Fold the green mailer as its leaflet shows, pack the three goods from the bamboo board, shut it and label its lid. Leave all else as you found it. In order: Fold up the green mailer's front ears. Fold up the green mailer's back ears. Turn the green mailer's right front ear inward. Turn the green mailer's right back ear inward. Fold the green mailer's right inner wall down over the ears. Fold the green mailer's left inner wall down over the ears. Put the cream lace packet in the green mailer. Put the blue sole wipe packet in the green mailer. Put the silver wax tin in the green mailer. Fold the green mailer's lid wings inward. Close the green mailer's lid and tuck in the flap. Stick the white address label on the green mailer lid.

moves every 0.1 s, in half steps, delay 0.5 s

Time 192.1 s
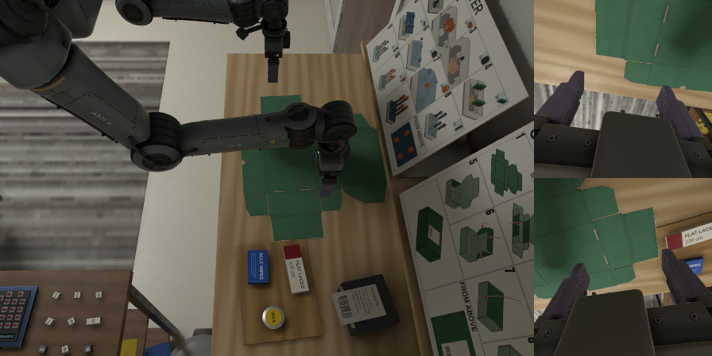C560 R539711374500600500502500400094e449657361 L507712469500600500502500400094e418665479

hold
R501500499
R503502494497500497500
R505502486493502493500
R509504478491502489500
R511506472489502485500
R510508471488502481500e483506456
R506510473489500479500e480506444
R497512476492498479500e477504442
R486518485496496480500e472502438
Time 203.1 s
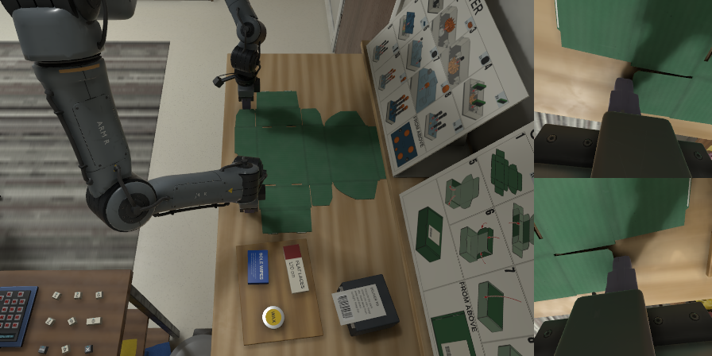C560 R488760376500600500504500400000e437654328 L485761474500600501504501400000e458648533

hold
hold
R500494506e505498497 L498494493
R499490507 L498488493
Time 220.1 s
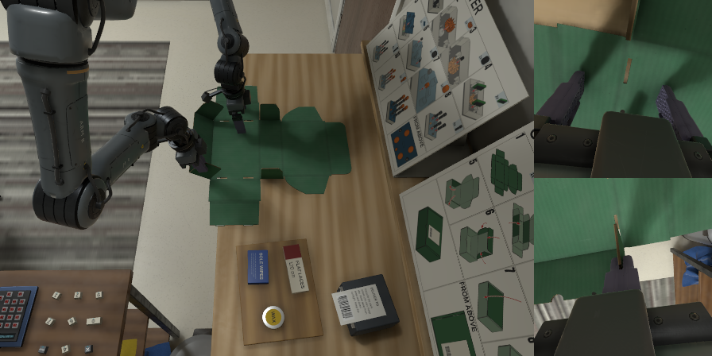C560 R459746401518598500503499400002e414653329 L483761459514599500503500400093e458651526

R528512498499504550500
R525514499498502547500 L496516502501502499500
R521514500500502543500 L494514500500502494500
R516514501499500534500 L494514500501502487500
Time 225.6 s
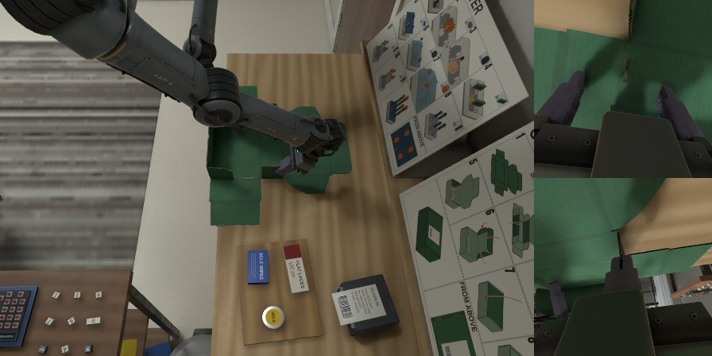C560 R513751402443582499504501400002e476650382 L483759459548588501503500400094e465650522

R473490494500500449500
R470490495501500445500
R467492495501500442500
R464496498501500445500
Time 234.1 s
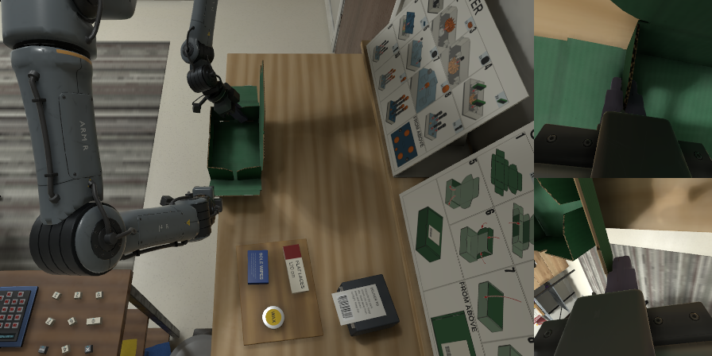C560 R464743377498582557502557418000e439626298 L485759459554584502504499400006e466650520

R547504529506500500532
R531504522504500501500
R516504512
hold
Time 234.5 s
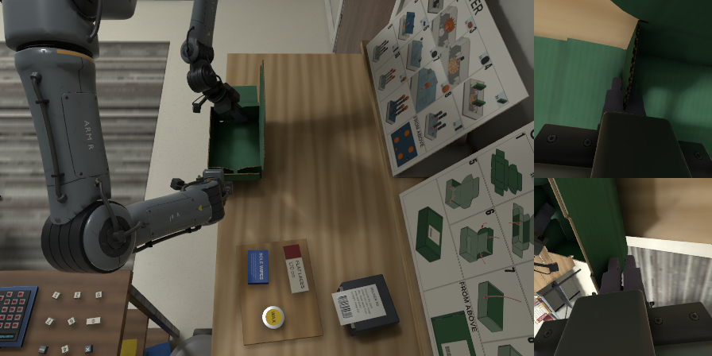C560 R474738386498580561503561420014e445630301 L485759459554584502504499400006e466650520

hold
hold
R503502511
R508504524500498500500
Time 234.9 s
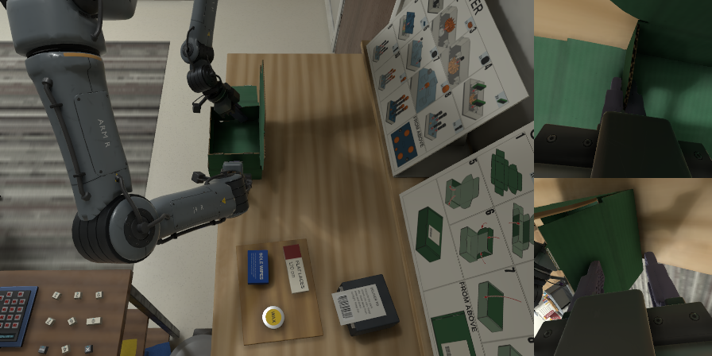C560 R483739392497577564502564423054e449634305 L485759459554584502504500400006e466650520

R511506539499498499500
R510512546496498499500
R506524548490500499500
R501536544480502498500
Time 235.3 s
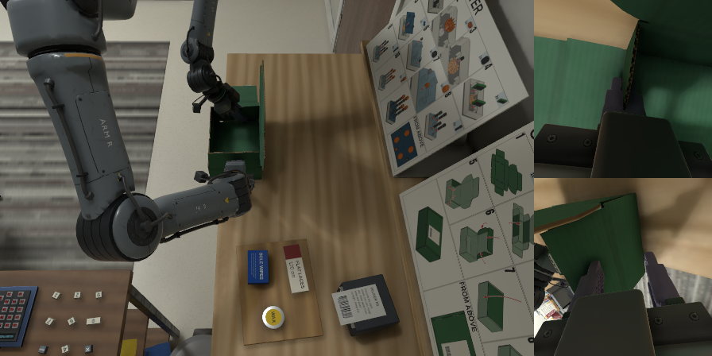C560 R484739393497577564502564423054e449634306 L485759459554584502504500400006e466650520

R499544531466502499500
R497548516455500500492
R497542503448500499500
R495534493445500496483e535526560
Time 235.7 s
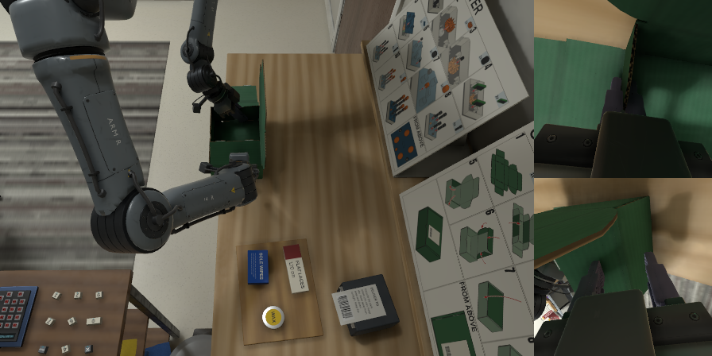C560 R486742402497579561504561421053e452640312 L485759459554584502504500400007e466650520

R499526486449500492500
R502522483455502484472
R503516484470502471500
R505510486484500458460e511490494
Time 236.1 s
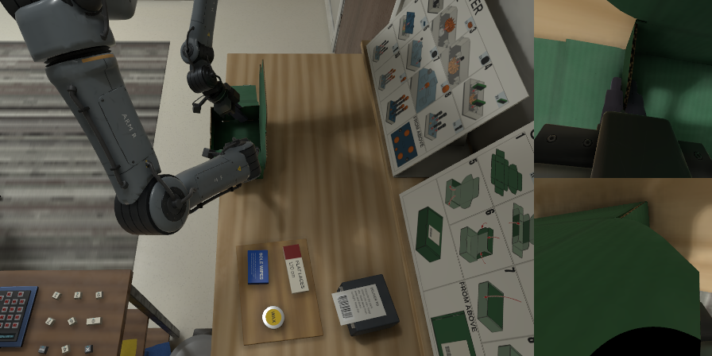C560 R486751406498594534504534406054e457647323 L485759459554584503505500400007e466651520

R505506483489500452500e530484497
R506502484492500452500e543486515
R505500483493500456473
R507504480492500464500
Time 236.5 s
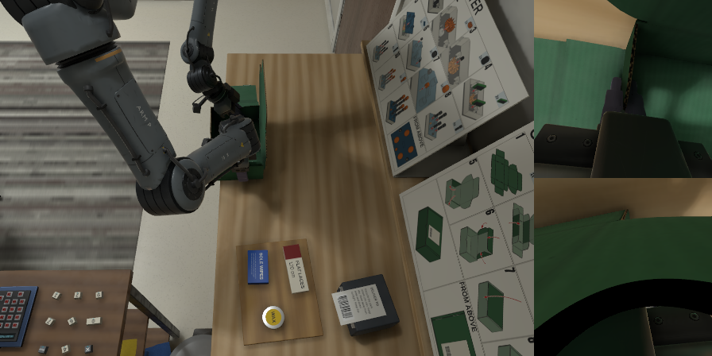C560 R487755404512599504505503400054e461651332 L485759459554584503505500400006e466651520

R506506484491500471500
R504506493493500483500
R500508494495500493500
R500510494496500496494
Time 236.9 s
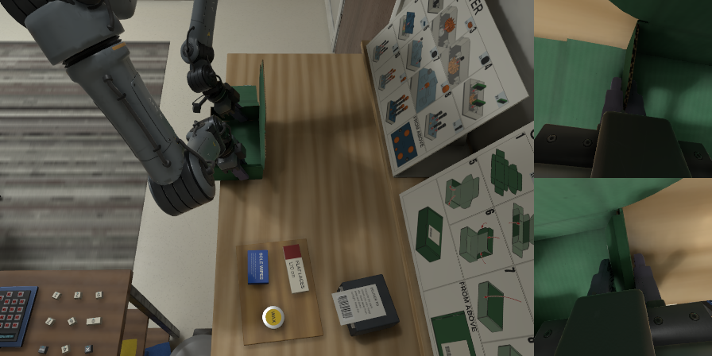C560 R488755402544590499505497400021e469647334 L485759459554584502504500400006e466650520

R498512493494500497507
R498520493496500499500
R498528493499500499500
R498528493499500499500
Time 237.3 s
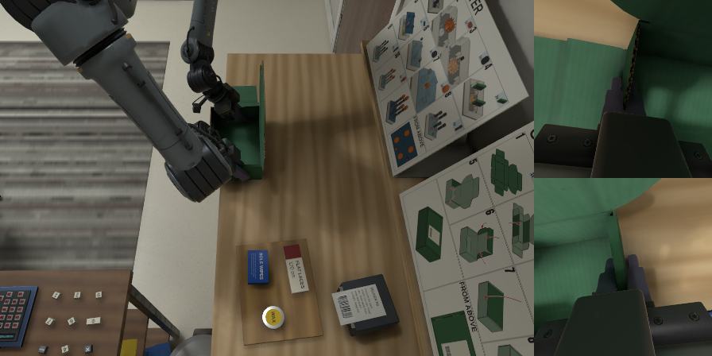C560 R489755401555583498504494400015e472648340 L485759459554584502504500400006e466650520

R498520496500500500505
hold
R500514497500498497500
R500514497501498496500
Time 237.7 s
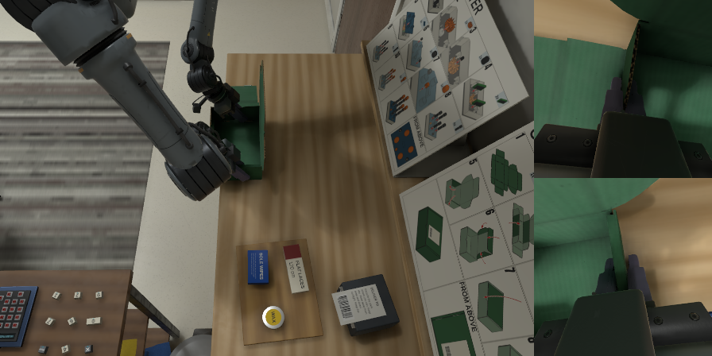C560 R489757401556583498504495400016e472649341 L485759459554584502504500400006e466650520

R500512497504498496500
R500508500504498496500
R500506500504498496500
hold
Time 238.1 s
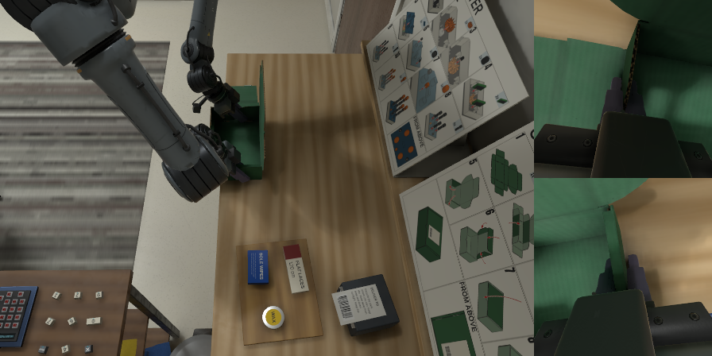C560 R489758401554584499504496400015e471649340 L485759459554584502504500400006e466650520

hold
R500506500501498496490 L500510500500500497518
hold
L500508500
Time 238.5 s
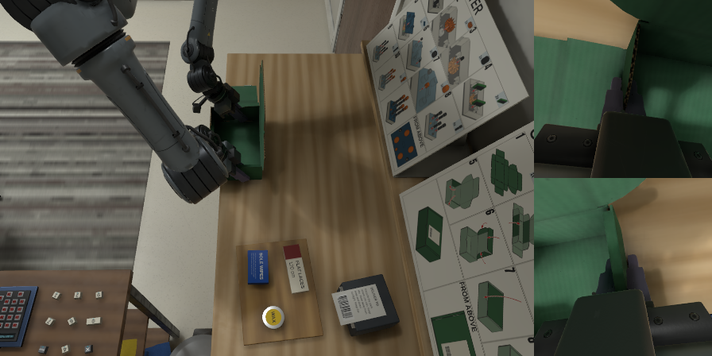C560 R489758401554584501504499400014e471649339 L485759459554584502504500400006e466650520

L500504500
L497500500
L490490499500500503500
L480478498501500511500
L469456499500498524500e487480553
L457438500498498536500e460478577
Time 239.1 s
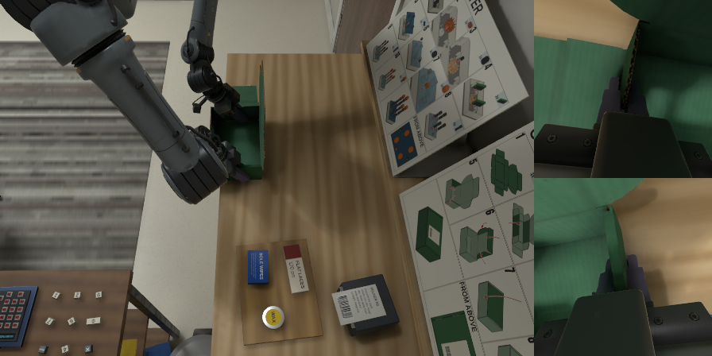C560 R489758401554584502504500400013e471649339 L485759459554584502504500400024e466650520

L461430514495498536500e434480589
L466434532492500533494e420476587
L470458564483504525500
L467488591476504518488
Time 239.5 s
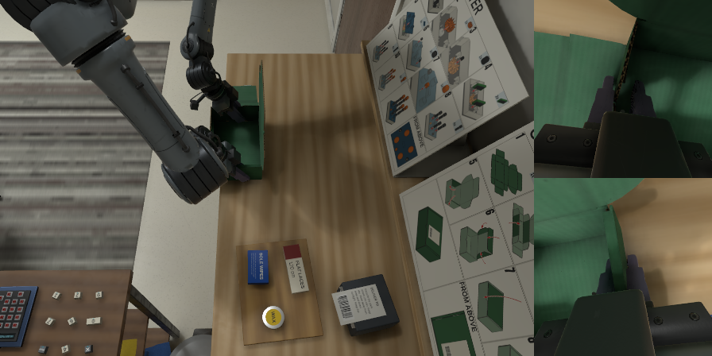C560 R489758401555584502504500400013e471649339 L481753458545589502505500400024e465648526

L465514603473504516500
L463532601470504513493
L464542600470502513500
L466550595470502513494
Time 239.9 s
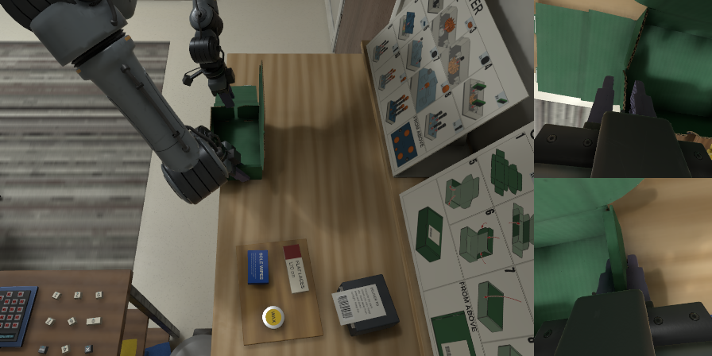C560 R489758401555584502504500400013e471648339 L473740466523597495504493400024e450641546

L472566579470504513500
L478580561471504512500e508526483
L486576528476502508500
L493566505483502504500
